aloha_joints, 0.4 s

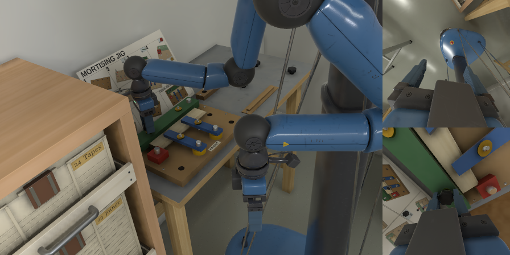R joints -1 5 99 0 -104 154, 465 -206 880, 0 0 -100, -47 88 0, 35. L joints 0 -51 145 0 -94 0, 139 216 925, 0 0 -100, 0 -100 0, 94. Torso joints 756. Base. Camera 180 807 1596, 11 -81 -58, -99 -6 -11
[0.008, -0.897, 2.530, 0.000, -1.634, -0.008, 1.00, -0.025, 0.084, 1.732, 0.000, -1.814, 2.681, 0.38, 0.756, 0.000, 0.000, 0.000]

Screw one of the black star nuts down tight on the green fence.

[0.008, -0.897, 2.530, 0.000, -1.634, -0.008, 1.00, -0.025, 0.084, 1.730, 0.000, -1.813, 2.883, 0.54, 0.756, 0.000, 0.000, 0.000]
